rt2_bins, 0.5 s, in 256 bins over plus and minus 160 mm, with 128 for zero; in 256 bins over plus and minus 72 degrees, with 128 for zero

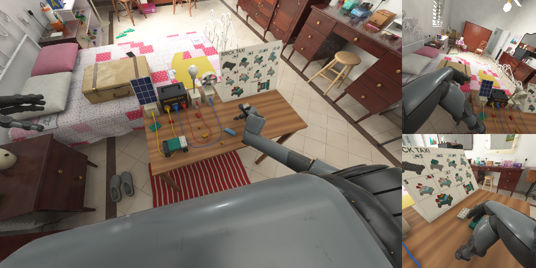R 544 -353 83, 53 25 -81, 41 -91 -1, 76, tips 17 0 124, 28 92 125, 6 93 125, -13 40 66. L 467 389 395, 24 -77 -59, -95 -30 1, 96, tips 17 13 122, 29 -106 123, 6 -107 125, -18 -107 121. Camera 115 -15 708, 49 -11 -86, -22 -97 0

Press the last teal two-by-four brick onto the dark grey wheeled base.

0 138 68 114 116 155 103 53 128 128 128 128 128 128 128 128 128 128 128 128 128 128 128 128 128 128 0 128 128 128 128 128 128 128 128 128 128 128 128
